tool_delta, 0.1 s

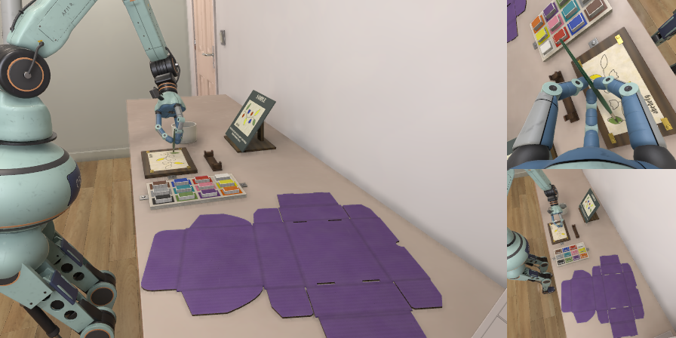R -241 335 1159, 20 76 -62, -65 57 50, 10, tips 0 -13 146, 10 6 145, -12 7 147. Base. Camera 418, 0 35 94, 100 0 0

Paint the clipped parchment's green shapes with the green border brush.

R505501499500500500490t500501499i496498498m502501499 B500500500
